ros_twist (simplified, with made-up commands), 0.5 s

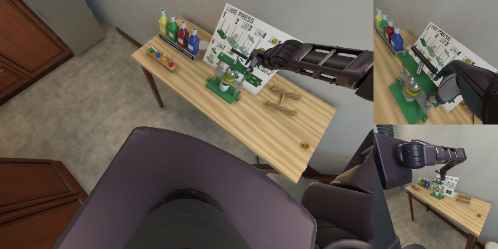R 598 -23 229, -5 29 -96, 99 16 0, 21, tips 15 17 104, 12 63 105, 5 37 62, -8 34 55, -18 33 49. Base. Camera 99 23 682, 28 14 -95, 45 -89 0

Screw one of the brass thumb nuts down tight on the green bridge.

twist: {linear: {x: -0.004, y: -0.042, z: -0.001}, angular: {x: 0.00, y: 0.01, z: 0.51}}
gripper: {position: 0.021}
thumb: {thumb_x: -0.007, thumb_y: -0.007, thumb_z: 0.000}
index: {index_x: 0.000, index_y: 0.000, index_z: 0.000}
middle: {middle_x: 0.000, middle_y: 0.000, middle_z: 0.000}
ring: {ring_x: 0.000, ring_y: 0.000, ring_z: 0.000}
little: {little_x: 0.000, little_y: 0.000, little_z: 0.000}
cmd_vel: {linear: {x: 0.000, y: 0.000}, angular: {z: 0.000}}
